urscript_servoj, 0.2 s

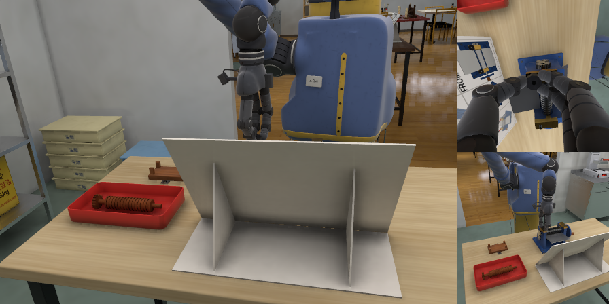R joints 133 17 -123 97 -67 38 -16, 772 -41 171, 1 0 -100, -100 -1 -1, 19, tips 0 -22 176, 15 19 177, -15 19 177. Torso joints 448. Camera 1589 312 492, -82 -43 -38, -44 89 -7
servoj([2.3295, 0.3012, -2.1431, 1.6860, -1.1766, 0.6676, -0.2723])
rq_move(224)
set_thumb([0.000, -0.022, 0.176])
set_index([0.015, 0.019, 0.177])
set_middle([-0.015, 0.019, 0.177])
set_torso([0.448])

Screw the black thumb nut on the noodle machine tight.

servoj([2.2987, 0.3178, -2.0916, 1.6790, -1.2367, 0.6424, 0.1251])
rq_move(248)
set_thumb([0.000, -0.006, 0.170])
set_index([0.015, 0.008, 0.174])
set_middle([-0.015, 0.009, 0.173])
set_torso([0.447])
